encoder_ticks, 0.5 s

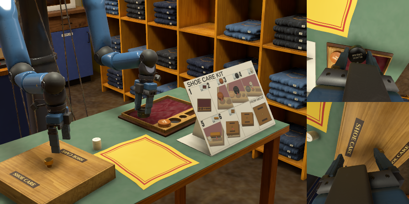R joints 3 17 88 0 -105 -45, 539 -240 113, 0 0 -100, 66 -75 0, 94. L joints 3 3 102 12 -104 -85, 459 192 94, 2 -20 -98, -100 -9 0, 54. Torso joints 782. Base. Camera 1750 -800 767, -72 59 -37, 64 77 -3
2083,2243,3047,2050,856,1541,94,2086,2087,3204,2187,862,1081,54,782,0,0,2048

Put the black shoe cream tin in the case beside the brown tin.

2083,2243,3047,2050,856,1541,94,2228,2215,3019,2179,892,928,44,782,0,0,2048
